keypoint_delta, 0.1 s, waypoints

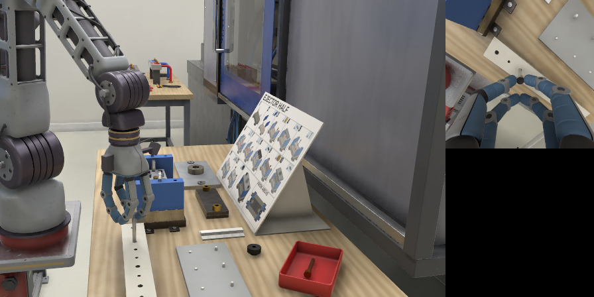R -185 402 897, 0 100 0, 80 0 -60, 10, tips 18 -11 146, 18 15 146, -18 6 146, -18 -7 146. Base. Camera 1353, 1 28 96, 100 -2 0

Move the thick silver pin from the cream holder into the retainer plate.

R501479500507500493491500506t500503499i500495498m500496498r500504498 B500500500
